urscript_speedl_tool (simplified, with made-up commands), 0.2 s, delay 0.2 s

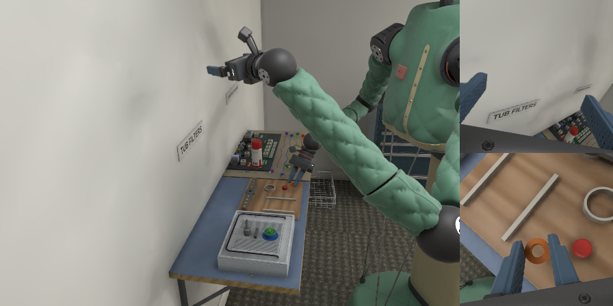R 233 823 1466, -49 79 -36, -58 0 81, 28. L -14 186 1014, -53 7 84, 83 -13 54, 110. Camera 884, -3 41 91, 100 7 0

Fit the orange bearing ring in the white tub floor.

right: speedl(in_tool([0.221, -0.078, 0.061, 0.07, 0.01, -0.11]), a=5)
right: rq_move(255)
left: speedl(in_tool([0.000, 0.000, 0.001, 0.00, 0.00, 0.00]), a=5)
left: rq_move(0)
